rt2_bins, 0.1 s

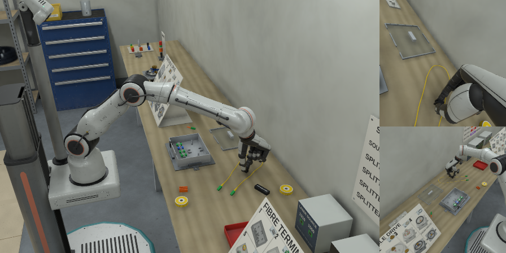R 720 -208 36, -16 -2 -99, 86 49 -15, 0, tips 21 52 176, 23 80 178, 9 62 91, -14 58 81, -31 59 73. Base. Camera 189 -1406 952, 21 85 -48, 97 -25 -4

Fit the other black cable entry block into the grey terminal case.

0 124 131 137 128 128 126 255 128 128 128 128 128 128 128 128 128 128 129 128 128 128 128 128 128 128
